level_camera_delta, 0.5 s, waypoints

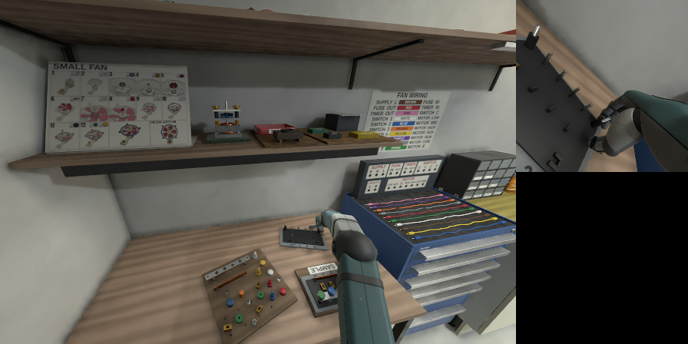R 355 699 773, 16 99 5, 7 -6 100, 29, tips 15 27 125, 19 73 126, 4 67 125. Base. Camera 736, 0 39 92, 100 0 0

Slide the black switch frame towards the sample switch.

R503501486497500500485t500499500i501467488m500500500 B500500500
